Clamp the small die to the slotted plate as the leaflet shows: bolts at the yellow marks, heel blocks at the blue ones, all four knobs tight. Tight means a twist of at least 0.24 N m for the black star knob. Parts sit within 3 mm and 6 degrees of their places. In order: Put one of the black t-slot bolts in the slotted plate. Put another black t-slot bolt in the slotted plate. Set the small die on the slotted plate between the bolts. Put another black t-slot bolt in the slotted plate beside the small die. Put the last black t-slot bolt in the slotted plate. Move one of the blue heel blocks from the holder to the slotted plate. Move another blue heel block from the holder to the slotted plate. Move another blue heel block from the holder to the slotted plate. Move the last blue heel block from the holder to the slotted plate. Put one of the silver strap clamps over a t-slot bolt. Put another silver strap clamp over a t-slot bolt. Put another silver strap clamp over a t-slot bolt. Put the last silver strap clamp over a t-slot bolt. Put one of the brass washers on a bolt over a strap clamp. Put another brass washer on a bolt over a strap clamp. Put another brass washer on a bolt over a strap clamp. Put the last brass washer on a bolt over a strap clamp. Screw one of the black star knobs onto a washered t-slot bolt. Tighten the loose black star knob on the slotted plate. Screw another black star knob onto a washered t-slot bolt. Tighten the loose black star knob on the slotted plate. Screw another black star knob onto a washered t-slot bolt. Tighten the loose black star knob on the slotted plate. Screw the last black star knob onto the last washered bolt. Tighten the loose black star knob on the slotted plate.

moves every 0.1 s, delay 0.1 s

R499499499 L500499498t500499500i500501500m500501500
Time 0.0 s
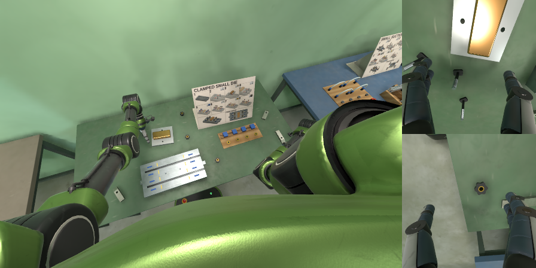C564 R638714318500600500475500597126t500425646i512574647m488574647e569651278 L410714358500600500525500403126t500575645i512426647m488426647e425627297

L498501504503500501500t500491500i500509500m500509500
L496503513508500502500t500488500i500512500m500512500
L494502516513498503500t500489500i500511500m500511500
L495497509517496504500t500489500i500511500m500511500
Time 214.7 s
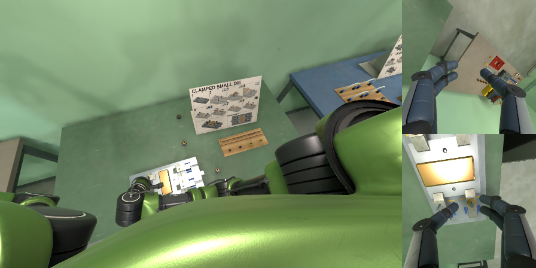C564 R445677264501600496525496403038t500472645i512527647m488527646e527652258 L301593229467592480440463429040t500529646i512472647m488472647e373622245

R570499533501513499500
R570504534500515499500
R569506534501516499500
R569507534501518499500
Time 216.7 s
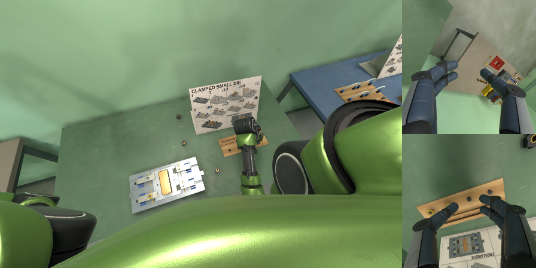C564 R564687324498600499400498498038t500472645i512527647m488527646e552652238 L300593229467592480440463429040t500529646i512472647m488472647e373622245

R569512534500521498500
R565516532500517498500
R554520526500513498500
R538523518501508498500
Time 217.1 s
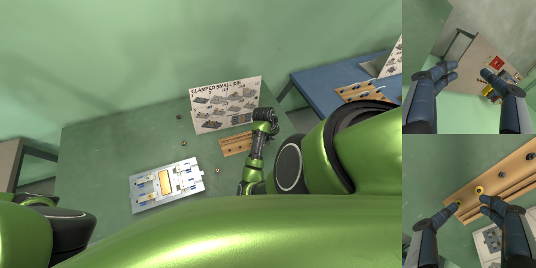C564 R587692335498600499403498523038t500472645i512527647m488527646e549655256 L300593229467592480440463429040t500529646i512472647m488472647e372622245

R522520509
R510512504501502499500
hold
hold
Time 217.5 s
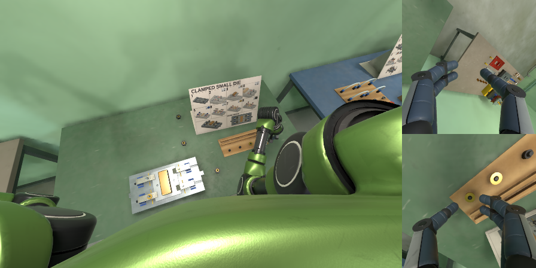C564 R594698339499600500404499528038t500472645i512527647m488527646e550655263 L300593229467592480440463429040t500529646i512472647m488472647e372622245

hold
hold
hold
R501511499
R501522499t500504500i500497500m500496500
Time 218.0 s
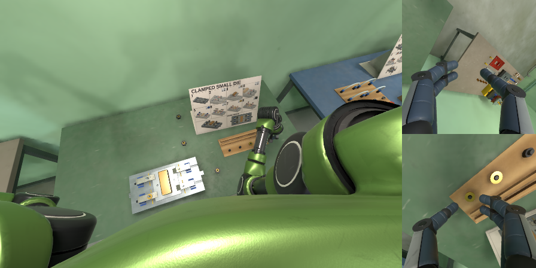C564 R594698339500600500404500528038t500472645i512527647m488527646e551655263 L300593229467592480440463429040t500529646i512472647m488472647e372622245

R501528499t500503499i500497499m500498500
R501526500t500503500i500497500m500498500
R501517500t500503500i500497500m500498500
R501508500500500500500t500506499i500495499m500495499
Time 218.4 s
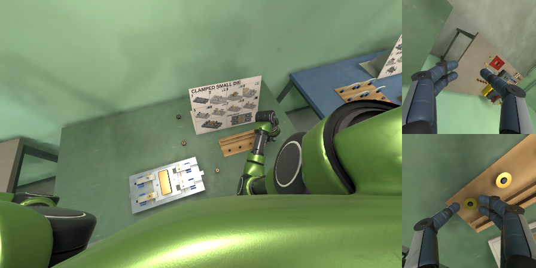C564 R595707339500600500404500528032t500475645i512524646m488525646e550655262 L300593229467592480440463429040t500529646i512472647m488472647e372622245

Rt500501500i500499500m500499500
R501500499t500503500i500497500m500497500
Rt500503501i500496501m500497501
hold
Rt500504500i500495500m500496500
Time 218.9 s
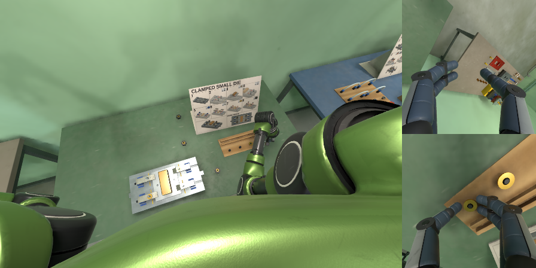C564 R594708339500600500404500528025t500479645i512521647m488522646e550655262 L300593229467592480440463429040t500529646i512472647m488472647e372622245

Rt500505500i500494500m500495500
Rt500505500i500494500m500495500
Rt500499500i500500499m500495500
Rt500503499i500497499m500498499
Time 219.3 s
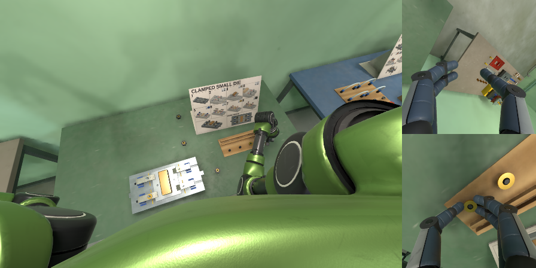C564 R594708339500600500404500528017t500483646i512516647m488518647e550655262 L300593229467592480440463429040t500529646i512472647m488472647e372622245

Rt500507497i500495498m500495498
Rt500511496i500493498m500495498
Rt500508497i500495498
Rt500508497i500494498m500494498
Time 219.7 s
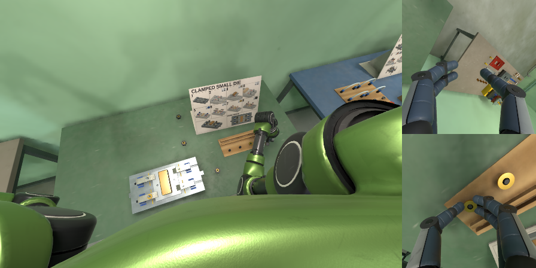C564 R594708339500600500404500528015t500484645i512515647m488517647e550655262 L300593229467592480440463429040t500529646i512472647m488472647e372622245

Ri500493498
hold
hold
R501489499m500493497
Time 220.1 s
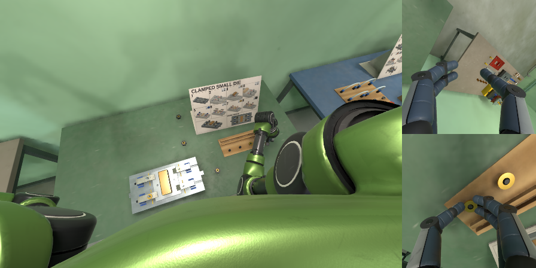C564 R594708339500600500404500528014t500484645i512515647m488517647e550655262 L300593229467592480440463429040t500529646i512472647m488472647e372622245

R500477499500499500500t500508497
R494465496500498500500
R484460490500496500500i500492497
R467463480500492500500t500509497m500492498
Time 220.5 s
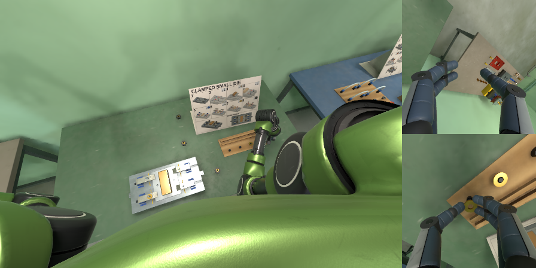C564 R594701339500600500404500527014t500484645i512515647m488516646e550655262 L300593229467592480440463429040t500529646i512472647m488472647e372622245

R452470471500487500500t500510496i500491496m500492497
R441479464499483500500i500491497
R436485462499479501500
R435490461499476501500i500492497
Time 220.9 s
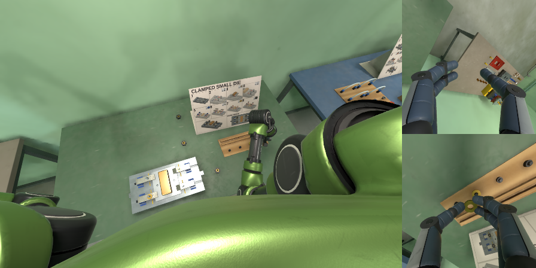C564 R579690330501600500401501514014t500485645i512515646m488516646e548654250 L300593229467592480440463429040t500529646i512472647m488472647e372622245

R435492461500472501500
R435494461500467501500
R435494461499463502500
R436494462499459502500
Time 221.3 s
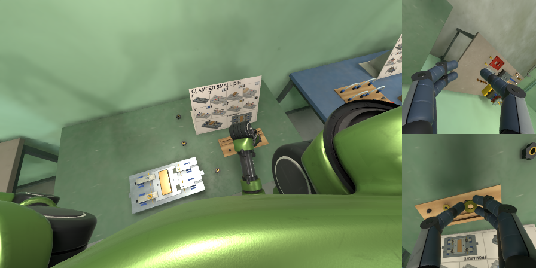C564 R555686317502600500402502482014t500485645i512515647m488516646e557650232 L300593229467592480440463429040t500529646i512472647m488472647e373622245

R437494462499456502500
R438495463499454502500
R437495463499452502500
R436495463499451501500
